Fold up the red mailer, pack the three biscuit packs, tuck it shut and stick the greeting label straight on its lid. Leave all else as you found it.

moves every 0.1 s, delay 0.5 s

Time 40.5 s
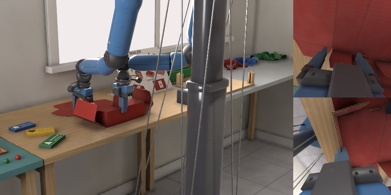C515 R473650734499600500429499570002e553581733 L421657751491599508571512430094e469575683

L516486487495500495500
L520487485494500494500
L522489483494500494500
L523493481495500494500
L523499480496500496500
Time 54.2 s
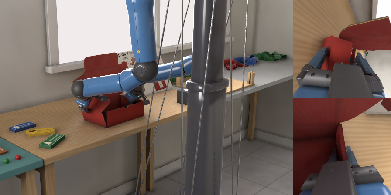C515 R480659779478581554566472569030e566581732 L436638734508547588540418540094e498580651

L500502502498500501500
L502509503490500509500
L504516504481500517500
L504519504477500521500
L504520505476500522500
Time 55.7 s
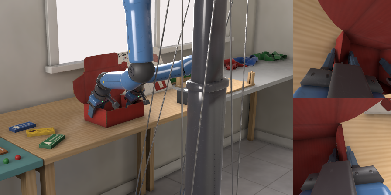C515 R480659779478581555566471569030e565581732 L439654738469582549569484570044e494580643

L496502498
L496502498498499501490
L495502497498499501490
L493502495498500501490
L493502494498500501490
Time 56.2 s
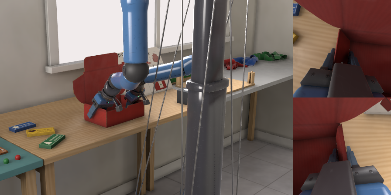C515 R480659779478581555567471569030e565581732 L438656736449581529569519570044e489581648

L495502496498499501490
L496502497498499501490
L497502498498499501490
R501505503 L497504498497499502500
L497507497
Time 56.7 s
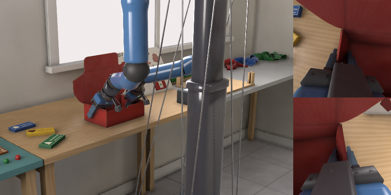C515 R480659779478581555567471569030e565581733 L436656735449581529569519569029e490581647

L497510497495499503500
L496513497494499504500
L496516497494499504500
L496520497494499504500
L496522496494498503510
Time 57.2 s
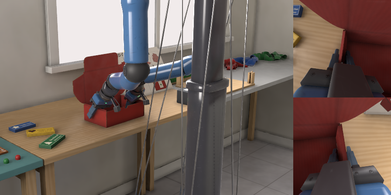C515 R480659779478581555567471569030e565581733 L436656734449581529569519570022e490581647

L496522496494498503503
L496522496493498503500
hold
hold
hold
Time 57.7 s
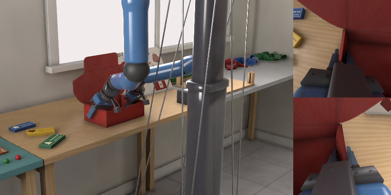C515 R480659779478581555567471569030e565581733 L435657734446579527569523569024e489581648

L496514498499499503497
hold
hold
R500499502501501502515 L497509500499499504509
R499492501498501505500 L498504501499499503516
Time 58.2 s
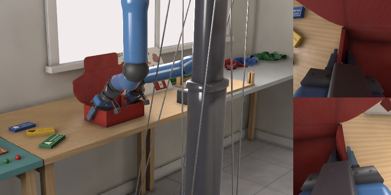C515 R480659779478581555567471569030e565581733 L435659734445581523569527567029e489581650

R498480500495500509500 L499497502502498501500
R497471499492500510500 L500490503505499499500
R499463499491500509500 L502479502508499496500
R500458497492499509500 L503470501510499492500
R504463491494497506500 L502461501510499491500
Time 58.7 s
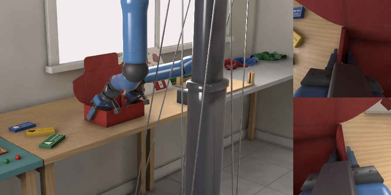C515 R480658779477581553568474569029e566581732 L435659734445581522569528567029e489581650

R508473484496494501500 L503457501509497491500
R516480474497488496500 L508464502507489490500
R523484464497483493500 L514474503504481489500
R524487463498483493500 L519482503502476489500
R521489469499486494500 L521487502500473488500
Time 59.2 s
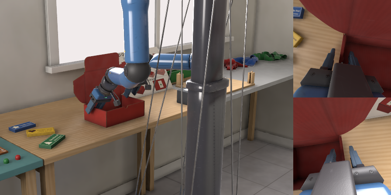C515 R479639778462583541569497572045e576580729 L436648735454583532570512571045e491580645

R512494482499492496500 L520488502500473488500
R503499494499497498500 L518490502500476489500
L511495501500485493500
L503499501
hold
